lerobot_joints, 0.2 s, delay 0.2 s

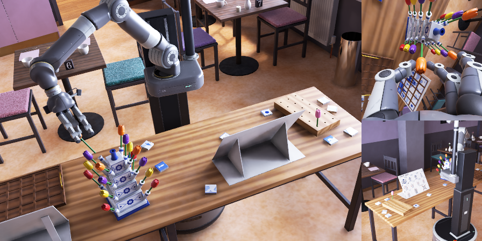R joints 55 30 -2 83 2 83 -119, 490 -439 404, 32 23 -92, 80 45 39, 22, tips 0 -26 176, 30 94 177, 0 20 178, -30 94 176. Torso joints 816. Base. Camera 1730 -144 1296, -79 9 -60, 19 98 -10
{"j1.pos": 54.6, "j2.pos": 30.3, "j3.pos": -1.6, "j4.pos": 82.6, "j5.pos": 1.7, "j6.pos": 82.6, "j7.pos": -119.2, "grip.pos": 15, "thumb_x.pos": 0.0, "thumb_y.pos": -25.6, "thumb_z.pos": 175.8, "index_x.pos": 30.3, "index_y.pos": 94.1, "index_z.pos": 176.5, "middle_x.pos": 0.0, "middle_y.pos": 20.2, "middle_z.pos": 178.2, "ring_x.pos": -30.3, "ring_y.pos": 94.2, "ring_z.pos": 176.4, "t1.pos": 815.9, "forward.pos": 0.0, "left.pos": 0.0, "turn_left.pos": 0.0}

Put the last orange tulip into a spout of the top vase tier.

{"j1.pos": 54.6, "j2.pos": 29.1, "j3.pos": -1.1, "j4.pos": 87.5, "j5.pos": 5.5, "j6.pos": 76.9, "j7.pos": -118.8, "grip.pos": 5, "thumb_x.pos": 0.0, "thumb_y.pos": -16.7, "thumb_z.pos": 172.9, "index_x.pos": 30.3, "index_y.pos": 94.1, "index_z.pos": 176.6, "middle_x.pos": 0.0, "middle_y.pos": 4.8, "middle_z.pos": 172.8, "ring_x.pos": -30.3, "ring_y.pos": 94.1, "ring_z.pos": 176.5, "t1.pos": 815.9, "forward.pos": 0.0, "left.pos": 0.0, "turn_left.pos": 0.0}
